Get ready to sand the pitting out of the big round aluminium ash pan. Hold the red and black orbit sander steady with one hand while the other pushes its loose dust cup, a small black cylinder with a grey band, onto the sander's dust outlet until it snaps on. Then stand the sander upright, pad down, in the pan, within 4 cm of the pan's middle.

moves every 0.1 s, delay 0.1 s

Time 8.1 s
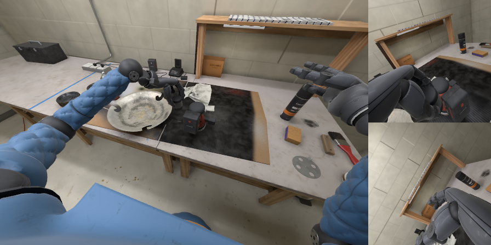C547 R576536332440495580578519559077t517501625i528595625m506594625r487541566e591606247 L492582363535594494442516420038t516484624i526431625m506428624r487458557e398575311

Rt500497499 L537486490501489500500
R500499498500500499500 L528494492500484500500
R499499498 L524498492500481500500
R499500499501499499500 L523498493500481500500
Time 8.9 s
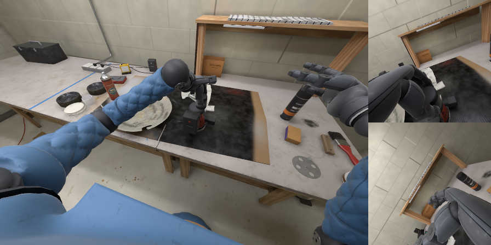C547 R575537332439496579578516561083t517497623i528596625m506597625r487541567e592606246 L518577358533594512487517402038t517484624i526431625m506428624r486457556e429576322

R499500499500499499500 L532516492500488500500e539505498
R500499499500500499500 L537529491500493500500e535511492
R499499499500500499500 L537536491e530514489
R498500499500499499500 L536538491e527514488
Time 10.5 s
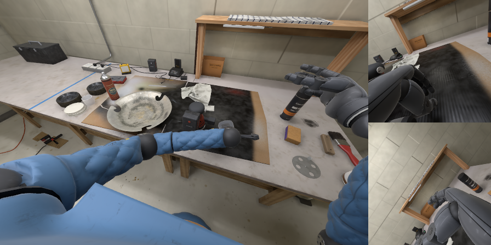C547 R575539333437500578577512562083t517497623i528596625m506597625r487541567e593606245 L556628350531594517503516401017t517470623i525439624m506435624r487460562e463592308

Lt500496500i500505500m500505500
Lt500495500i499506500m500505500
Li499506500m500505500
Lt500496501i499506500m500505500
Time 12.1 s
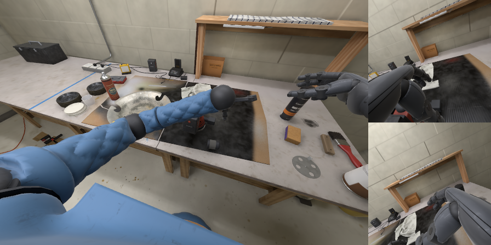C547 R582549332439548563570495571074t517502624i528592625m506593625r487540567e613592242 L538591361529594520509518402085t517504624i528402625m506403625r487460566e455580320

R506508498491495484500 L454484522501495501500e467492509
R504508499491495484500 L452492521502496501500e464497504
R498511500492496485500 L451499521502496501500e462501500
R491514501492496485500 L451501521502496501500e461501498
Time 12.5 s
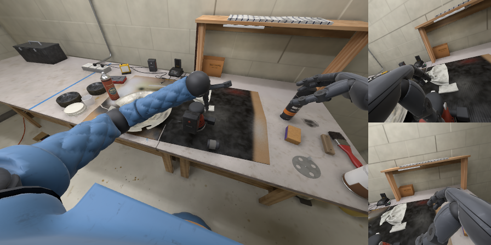C547 R585554331450569551563489577075t517501624i528593624m506593625r487540567e619584243 L518586371526594524516521403089t517506624i528401625m506401625r487460566e439577323

R484518502491496485500 L451502520502496501500e462500496
R478521502491496485500 L451502520502496501500e462499494
R475522502492496485500 L451501521502496501500e463497493
R474523503492496485500 L452501520502496501500e465496491
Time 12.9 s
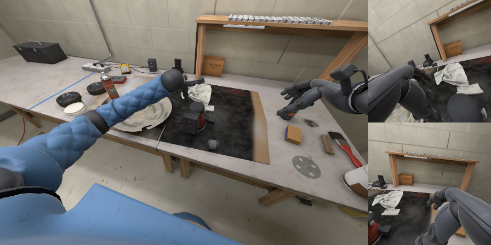C547 R578564332465586538555486582075t517501624i528593624m506593625r487540567e619580248 L496587381523593528521524405089t517506624i528401625m506401625r487460566e422577321

R474523503491495485500 L467500514
R473523503491495485500 L487500505
R474524503492496485500
R475525503492496485500
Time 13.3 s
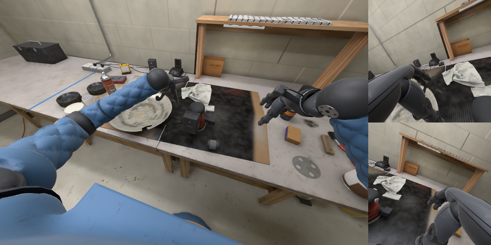C547 R567576333485596524546485588075t517501624i528593624m506593625r487540567e614579257 L485588386522593530524525406089t517506624i528401625m506401625r487460566e412576318

R474524502491496485500 L500498498
R474524502491496485500 L500498498501500500500
R474524502492495485500
R474524502492495485500
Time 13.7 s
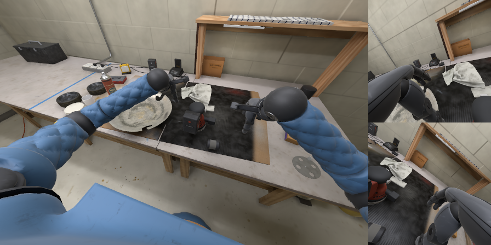C547 R557587334507599511537487592075t517501624i528593624m506593625r487540567e604578267 L485588386522593531524526406089t517506624i528401625m506401625r487460566e412576318

R474525503491496485500
R473526503491496485500
R473527504492495486500e473491520
R473528505492495486500e472487521
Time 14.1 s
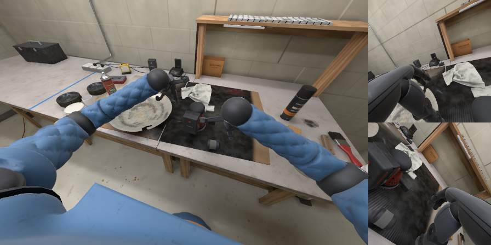C547 R545600335530595499528493596075t517501624i528593624m506593625r487540567e592577275 L485588386521593531524526406089t517506624i528401625m506401625r487460566e412576318

R473530506492496485500e464493518
R472531507492496486500e458499514
R480521505494497490500
hold
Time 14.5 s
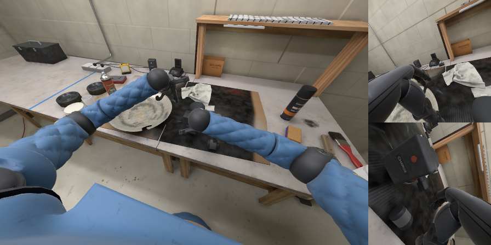C547 R534613338551585490521500598075t517501624i528593624m506593625r487540567e577574283 L485587385522593531524526406089t517506624i528401625m506401625r487460566e412576318

hold
R502499498
hold
hold
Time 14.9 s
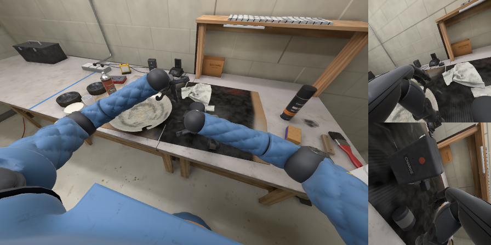C547 R534613339552585489520500598075t517501624i528593624m506593625r487540567e573574284 L485587385522593531524526406089t517506624i528401625m506401625r487460566e412576318

R500498498
hold
R501498498
hold
hold
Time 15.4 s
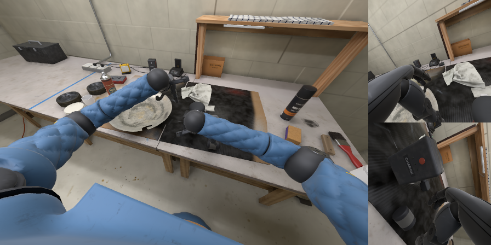C547 R533613338552585489520500598075t517501624i528593624m506593625r487540567e574574284 L485588386522593531524526406089t517506624i528401625m506401625r487460566e412576318

R501518498500499500500t500504500i499495500m500496500
R501537498500498500500t500505500i499494500m500495500
R501538498500498500500t500505500i499494500m500495500
R500530498t500505500i499494500m500495500
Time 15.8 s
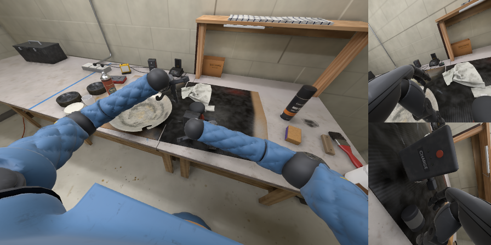C547 R534624338552585490518500598067t517505624i527588624m506589625r487540567e573578282 L485588386522593531524526406089t517506624i528401625m506401625r487460566e412576318

R500523498t500505500i499494500m500495500
R500516499t500505500i499494500m500495500
R501507499t500504500i500495500m500495500
R501501499t500504500i500495500m500495500
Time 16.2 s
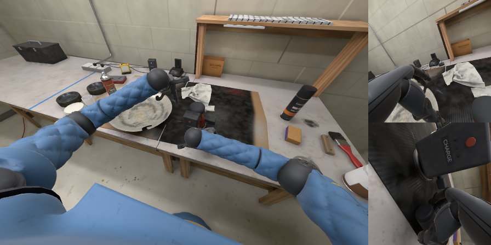C547 R534633338552585490518500598055t517511624i527580624m506583625r487540567e572583279 L485587386522593531524526406089t517506624i528401625m506401625r487460566e412576318

Rt500504500i500495500m500495500
Rt500504500i500495500m500495500
Rt500504500i500495500m500494500
Rt500504500i500496500m500494500
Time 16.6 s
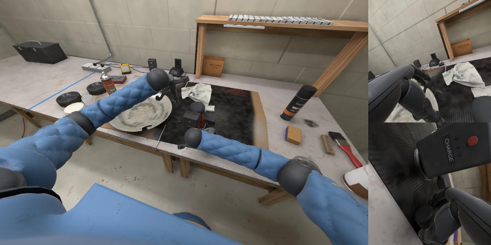C547 R534634338552585490518500598043t517515624i526574625m506576625r487540567e572583279 L485588386522593531524526406089t517506624i528401625m506401625r487460566e412576318

Rt500499500i500501500m500494500
Rt500504500i500499500m500498499r500500499
Rt501513498i500495499m500496498r500500497
Rt501521496i499491498m500493497
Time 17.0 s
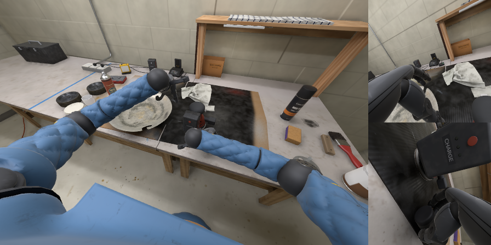C547 R534634338552585490518500598041t517516624i526573625m506574625r487540566e572583279 L485588386522593531524526406089t517506624i528401625m506401625r487460566e412576318

Rt501521496i499491498m500491497r500500497
Rt501520496i499489498m500489497r500500497
Rr500500497
Rr500500497
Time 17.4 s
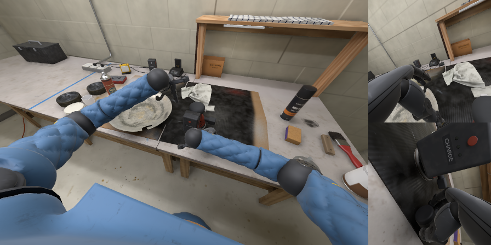C547 R534634338552585490518500598040t516517623i526573624m506573625r487540562e572583279 L485588386522593531524526406089t517506624i528401625m506401625r487460566e412576318

Rr500500497
hold
Rt502520496r500501497
hold
R503491499501500505500e510495501
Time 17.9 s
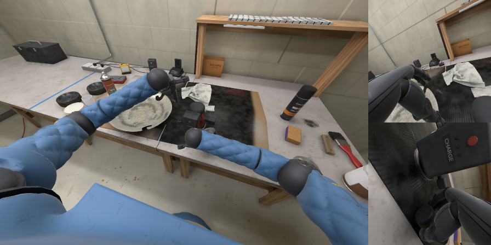C547 R534634338552585490518500598040t517517623i526573624m506573625r487541558e572583279 L485588386522593531524526406089t517506624i528401625m506401625r487460566e412576318

R507476501502499512500r500501499
R511472502502499517500
R512481502502499519500
R512490503502499518500
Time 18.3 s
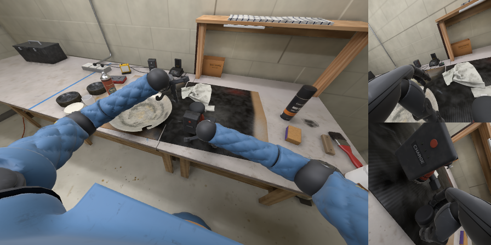C547 R536625339535593493517501599040t517517623i526573624m506573625r486542557e581581278 L485587385522593531524526406089t517506624i528401625m506401625r487460566e412576318

R512493504502498518500
R512493503502498519500
R512493502503499519500
R512493503503499518500e524502482
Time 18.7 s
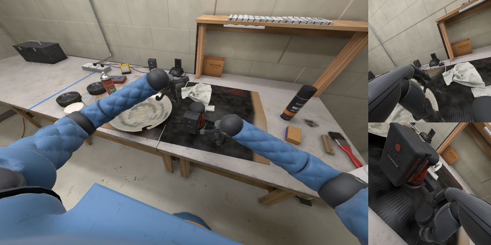C547 R540623341507600496513503599040t517517623i526573624m506573625r486542557e594583271 L485587386522593531524526406089t517506624i528401625m506401625r487460566e412576318

R512494504502499518500
R512494504502499519500
R512495503502499519500
R513497503502499518500
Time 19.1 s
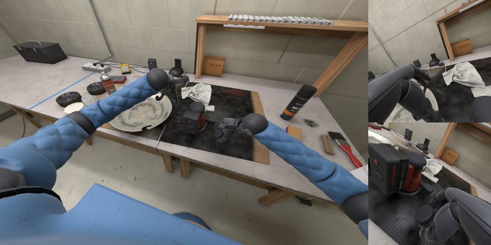C547 R545620344475597500511503599039t517517623i526573624m506573625r486542557e605585260 L485587386522593531524526406089t517506624i528401625m506401625r487460566e411576318

R513501503502499518500
R513504504503499518500
R513505504503498518500
R513505504502498519500
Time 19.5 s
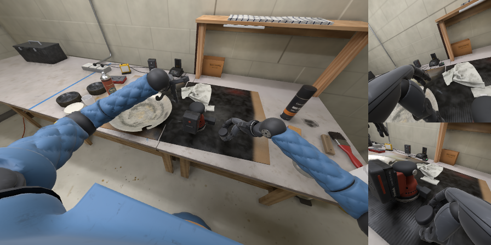C547 R549621346452588502508503600039t517517623i526573624m506573625r486542557e609587254 L485587386522593531524526406089t517506624i528401625m506401625r487460566e411576318

R513505504502499519500
R512505504502499518500
R512505504502499518500
R511507504502499518500
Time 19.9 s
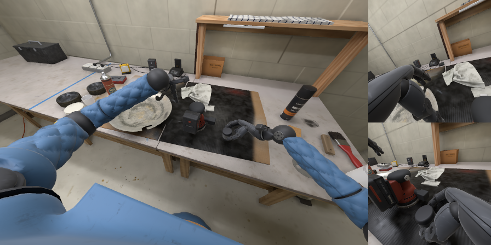C547 R554624348429571502505502600039t517517623i526573624m506573625r486542557e611590249 L485587386522593531524526406089t517506624i528401625m506401625r487460566e411576318

R510510504502499517500
R507512502502500513500
R502514500
R499511499
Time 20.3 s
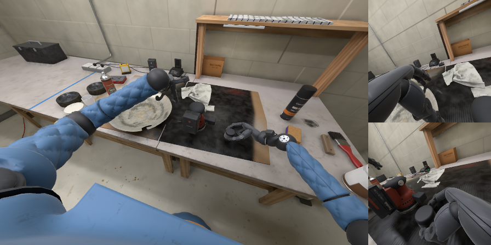C547 R558629350415553504504500600039t517517623i526573624m506573625r486542557e605596247 L485587386521593531524526406089t517506624i528401625m506401625r487460566e411576318

R499504499
hold
hold
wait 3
R499498499
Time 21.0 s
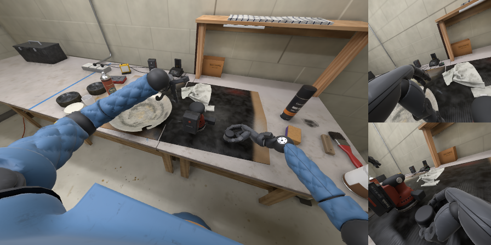C547 R557631350416553504504500600039t517517623i526573624m506573625r486542557e604597248 L485587386521593531524526406089t517506624i528401625m506401625r487460566e411576318

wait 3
Lt500504499i501495498m500498499r500500501
Lt500514495i502484493m500489496r500498515
Lt500524488i502478488m500479490r499474541
Lt500525485i502479487m500478489r495438545
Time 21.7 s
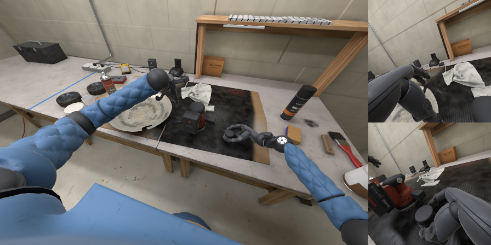C547 R557631350416553503504500600039t517517623i526573624m506573625r486542557e604597248 L485587386521593531524526406096t517514621i529390621m506394622r487459577e411576318

Lt500518488i502484488m500480488r493414518
Lm500487491
hold
Lt500504496r499491495
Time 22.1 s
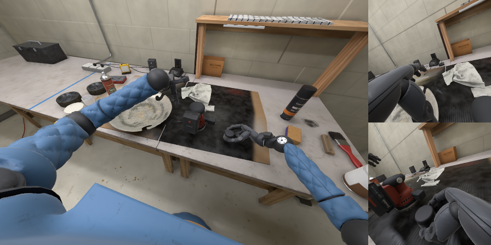C547 R557631350416553503504500600039t517517623i526573624m506573625r486542557e604597248 L485587386521593531524526406096t517535609i532371607m506370609r480374607e411576318

Lt500502497r500497498
Lt500501498
Rt503518497i499491499m500491498 Lt500500499i500501501m500501501r500501501
Rt501508499i500496499m500496499 L502493498500498500500t500494505i499507506m500507506r501507506
Rt499500500i500500499m500501500 L506485496500496500500t500491509i499511509m500511510r501511509
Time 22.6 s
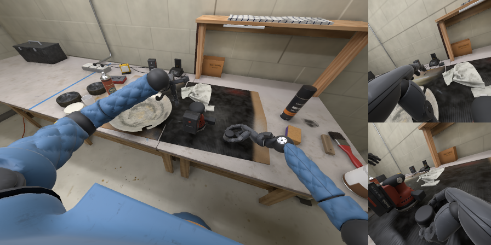C547 R557631350416553503504500600040t517517623i526573625m506574625r486542557e604597248 L485587385521593531525525407096t517535608i532372609m506371609r480372606e412576318

Rt499499500i500501500 L508479496500495500500t500491508i500503502m500502501r501506505
Rt500499500i500502500m500502500 L509479495500495501500t500499500i500501501m500502501
Rt500498500i500502500m500502500 L509480495500495501500t500498501i500503502m500504502r500502502
Rt500496500i500503500m500504500 L511482494501495500500t499489505i500507504m500506503
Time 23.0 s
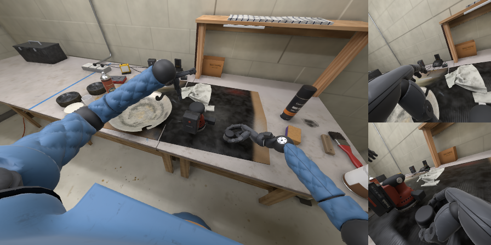C547 R557631350416553503504500600044t516515623i526575624m506576625r486542557e604597248 L488579384518593532531526408096t517529613i531377613m506376613r480378611e418574321

R502489498502498495500t500492500i501510500m500510500r500499504 L513486494501494500500t500501500i500501501m500500501r500501501
R504477497505496488500t501488500i501515500m500514500r500499505 L515492493500493501500t500499501i500499500m500499500r500501500
R506470498506495485500t501485500i502517500m500516500r500500506e520479503 L516495493500492501500t500490504i500507503m500504501r500501500
R505470498506494484500t500490500r500499506 L516497492501493500500t500501500i500501501m500502502
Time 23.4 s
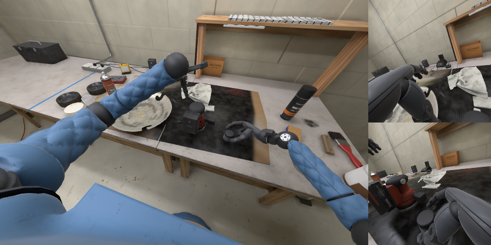C547 R559625350422563503500495600067t517505624i527588625m506588625r487541561e607595248 L494574382514593534540526412096t517525616i531380615m506378616r481380613e427571324

R502476497506494483500 L516498493501493500500t500495502i500505502m500503501e523495503
R497485497506494483500t500499500i500502500r500499503 L516499493500493501500t500507497i500497499m500499501
R495489497507494484500 L516500493500493500500m500499500e521489504
R494491497507495484500 L518501492501493500500e512469510
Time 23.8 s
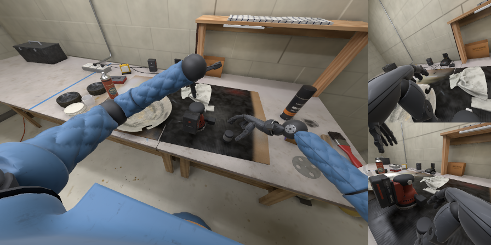C547 R559617349440580504489487598083t517497624i528596625m506596625r487540566e613586249 L502575379510593536549527417096t517523618i530384617m506381617r481381613e438570326

R494491497506495484500m500501500 L516504493501493501500e509458512
R494491496506494484500 L513507494500493500500e512466507
R493492496506494484500 L510512494499494500500e512479503
R493493496506495484500 L508515495500496500500e511494500
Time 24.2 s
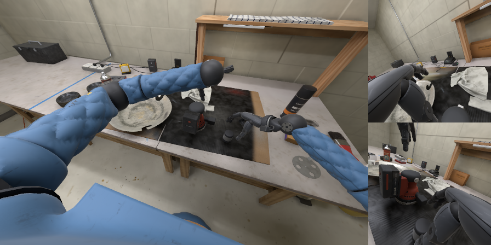C547 R558614348461592508476481595083t517497624i528597625m506597625r487540566e615582251 L509577377505592538558528424096t517525617i530382616m506380617r481381613e443556330

R493492497506495484500 L505518497500498500500e508506498
R493492497506494483500 L504519497500498500500t500501499e507510497
R493492496506494483500 L503520497
R493493496506494484500 L504520497500499500500
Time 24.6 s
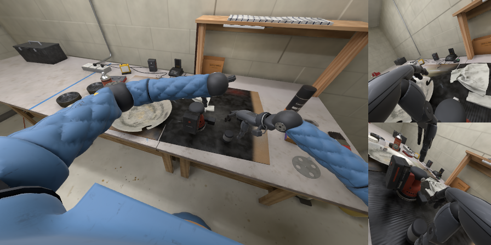C547 R556612347488598516462480590083t517497624i528597625m506597625r487540566e615579254 L511588376503592538561529426096t517526616i530382616m506380617r481381613e448557329

R493493496507495484500 L504519498500498500500
R494494496506495484500 L503519497500498500500
R494493496506494484500 L501513498
R493493497506494484500 L500504499
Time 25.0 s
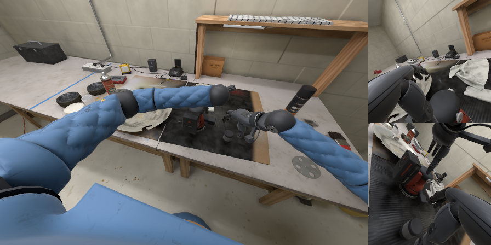C547 R555609347508597525451482586083t517497624i528597625m506597625r487540566e615578256 L513595375502592538563529428096t517526616i530382616m506380617r481381613e450561328

R495496497504496489500
R498497498502499495500
hold
hold
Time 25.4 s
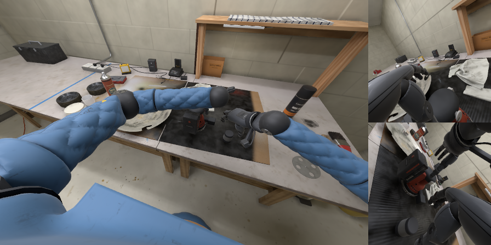C547 R554608346520593531445485582083t517497624i528597625m506597625r487540566e614577258 L513596375502592538563529428096t517526616i530382616m506380617r481381613e450562327

hold
hold
hold
R499500499
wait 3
R502518502t500504500i500496500m500497500 L499515503t500496501i500504503m500504503r500503502
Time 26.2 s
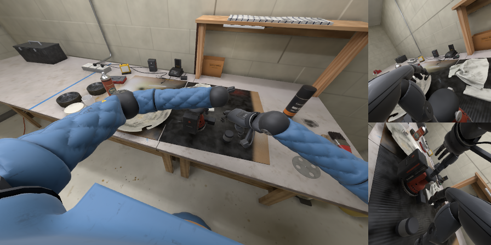C547 R554608346519593530445485582083t517497624i528597625m506597625r487540566e613577258 L513596375502592538563529428096t517526616i530382616m506380617r481381613e450562327

R504537505t500509500i499490500m500491500 L500529506t500491504i499510506m500510506r501509506e504511497
R503539505t500512500i499488500m500489500 L501529506t500488506i499513507m500513507r501511507
R502531504t500511500i499488500m500488500 L500521504t500490505i499513506m500513505r501511505
R502523503t500511500i499488500m500488500 L499516502t500496502i499512503m500512502r501512503
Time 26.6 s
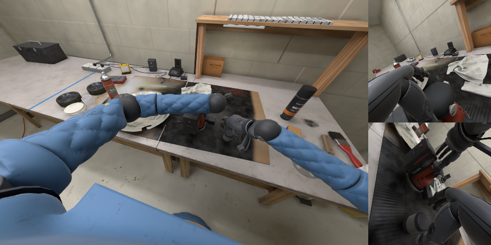C547 R555621348520593530446485582067t517505624i527587625m506589625r487540566e612582256 L513605377502592538563529428096t517518620i529391622m506389623r482388618e451565326

R501516501t500510500i500495500m500489500 L499512501t500495501i499509501m500511500r501510501
R500507500t500502500i500495500m500494500 L499506500t500491502i499509500m500512500r501512500
Rt500502500m500497500 Lt500490502i500504500m500512500r501512500
R500499499t500499500i500499500 Lt500490501i500499500m500512500r501512500
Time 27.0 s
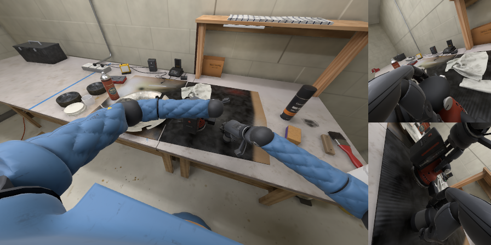C547 R556629349519593530445485582044t517516624i526578625m506576625r487540566e610585255 L513611379502592538563529428089t517509623i528403624m506404624r483403621e451568325

Rt501515498i499493499m500492498r500500499 Lm500512500r501512500
Rt502528493i499487497m500485495r500500497 Lt500491501i499509501m500501499r500502500
Rt502530492i499486497m500485495 Lt501470501i498520501m500506499
Rt502521495i499490498m500489496r500500497 Lt502450496i498530500m500512498
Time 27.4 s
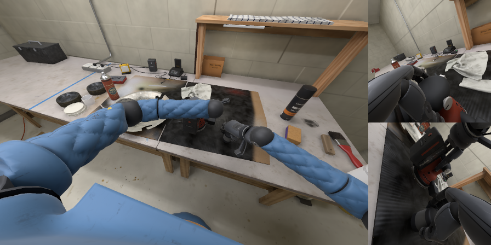C547 R556629349519593530445485582039t517519623i526574624m506574624r487540565e610585255 L513612379502592538563529428079t517503623i528403624m506412625r484416621e451568325

Rt502514497i500494499m500492498r500500497 Lt503445492i497533499m500515498r500499500
Rt501509499i500496500m500494499r500500497 Lt504446490i497535498m500517497r500501500
Rt501506499i500498500m500496499r500500497 Lt504448490r500502500
Rt500504500i500499500m500497500r500500497 L498498499501499501500
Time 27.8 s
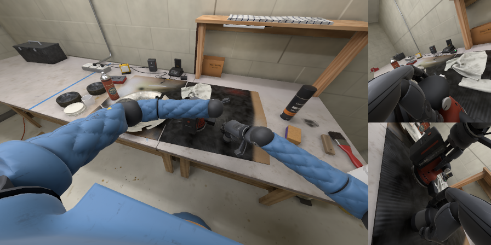C547 R556629349519593530445485582040t517518623i526574625m506574625r487540561e610585255 L513612378503593538563528427075t516498624i528403624m506412625r484414621e451569325

Rt500503500i500499500m500498500r500501498 Lm500518497
Rt500502500r500502499 L499498499
Rt501506499i500498500m500496499r500501501
Rt502522495i499490498m500489496r500500502
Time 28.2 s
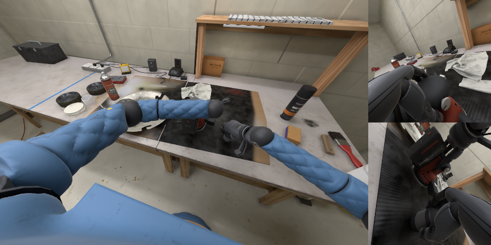C547 R556629349519593530445485582041t517517624i526575625m506574625r487541558e610585255 L513612379503592539564528428072t517495624i528403624m506411625r484415621e451569325

Rt504539487i499481495m500481493r500500501 Lt503452491i497537498m500519497
Rt505547480i498476493m500476490r500500499
Rr500501498
Rt506548479i498474492m500473489r500501498
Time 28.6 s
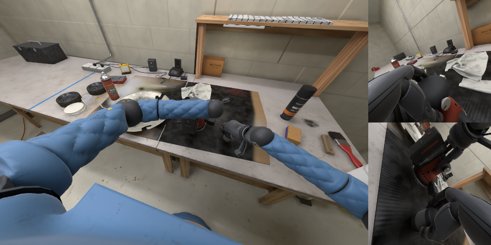C547 R556629349519593530445485582037t516520623i526574624m506573624r487542559e610585255 L513612379503592539564528428072t517495624i528403624m506411625r484415621e451569325

Rr500501498
hold
hold
R498487500500493500500 L498498499500508501500
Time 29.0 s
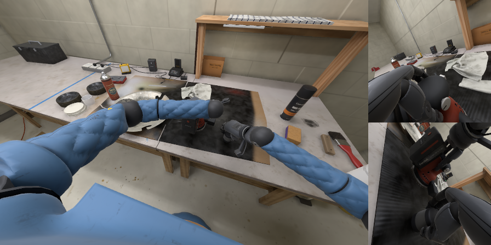C547 R556629349519593530445485582037t515519623i526573624m506573624r486543557e610585255 L513612379503592539564528428072t517495624i528403624m506411625r484415621e451569325

R496475500499486500500 L498499500500515501500
R495470500499483500500e512471510 L497499500500518501500
R496471500500483500500t508549478m500474490e510471510 L497500500500518502500
R497471501500484500500 L498500500500517502500
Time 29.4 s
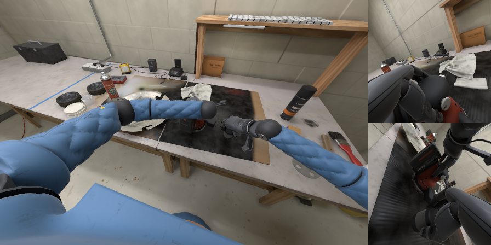C547 R554621349514594532432485572037t515519623i526573624m506573624r486543557e614577258 L513612379511592538549528418072t517495624i528403624m506411625r484415621e443568326

R494473501499484500500 L498501500500517501500e478493502
R489481503499484500500 L498501501500518501500
R483489505499483500500 L498502501500518502500
R479496506499483500500 L498502500500518502500
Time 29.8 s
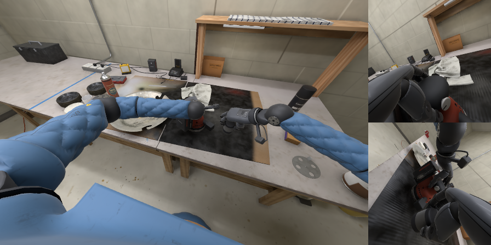C547 R551610351506594534416486553037t515519623i526573624m506573625r486543557e616568262 L513612379520592533526528407072t517495624i528403624m506411625r484415621e432566327

R477498507499484500500 L498502500500517501500
R476498508500484500500 L498503500501517501500
R476498507500484500500 L498503500501518501500e484493499
R476499507500484500500 L499504501500518501500
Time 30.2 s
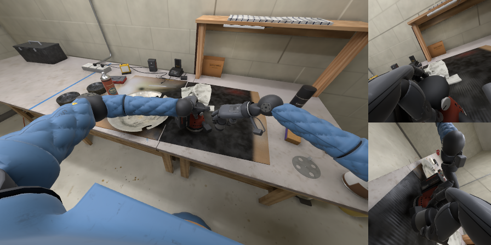C547 R541610354497594533406486530037t515519623i526573624m506573625r486543557e608567270 L513612380528592527500528404072t517495624i528403624m506411625r484415621e423564326

R475499506500484500500t509549478 L499505501500517502500
R473501503500486500500 L499505501501517502500
R472502501500489499500 L499505501501516501500
R476503499500492499500 L499505500501510501500
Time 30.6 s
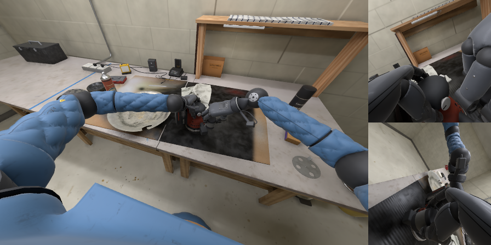C547 R530610357489594531401486507037t517519624i526573624m506572625r486543557e597568278 L513612380534592518474528408072t517495624i528403624m506411625r484415621e416560326

R482502498500494500500
R491501498
hold
hold
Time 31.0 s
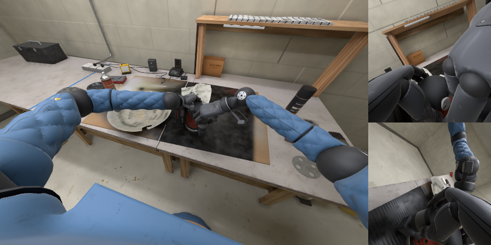C547 R521611357487595530401487497037t517519624i526573624m506572624r486543557e590569281 L513612380536592515465528411072t517495624i528403624m506411625r484415621e415559325

hold
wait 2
R502499499
hold
hold
